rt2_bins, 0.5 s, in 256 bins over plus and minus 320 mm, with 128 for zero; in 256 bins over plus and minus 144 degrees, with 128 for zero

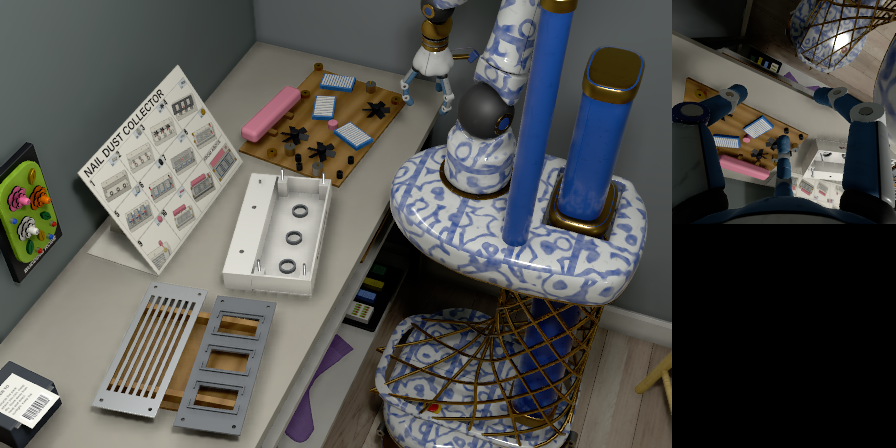R 234 -216 188, 0 0 -100, 8 100 0, 81, tips 0 -54 147, 40 23 147, -40 23 147. Base. Camera -214 1414 1462, 28 -65 -71, -93 -38 -1

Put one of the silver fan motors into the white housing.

0 170 160 111 128 128 125 170 128 135 128 124 126 128 132 126 128 128 128 128
